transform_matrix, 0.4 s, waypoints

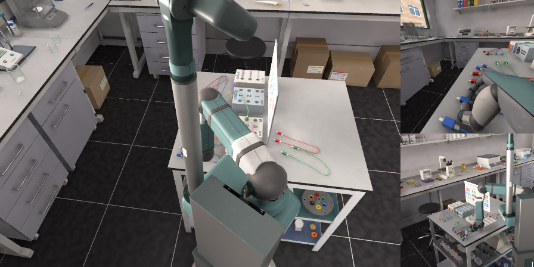R 217 542 -1, -32 59 -74, 88 48 0, 3, tips 17 32 107, 18 57 108, 6 44 74. Base. Camera -366 -159 1173, 46 45 -76, 66 -75 -5
matrix: -0.356 0.878 -0.320 0.217 0.654 0.479 0.586 0.542 0.668 -0.001 -0.744 -0.001; gripper: 0.003; thumb: 0.017 0.032 0.107; index: 0.018 0.057 0.108; middle: 0.006 0.044 0.074
base: 0.000 0.000 0.000

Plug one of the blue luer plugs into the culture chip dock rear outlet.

matrix: -0.355 0.879 -0.318 0.216 0.655 0.477 0.586 0.542 0.667 0.000 -0.745 -0.002; gripper: 0.000; thumb: 0.020 0.050 0.097; index: 0.022 0.041 0.098; middle: 0.006 0.044 0.069
base: 0.000 0.000 -0.001
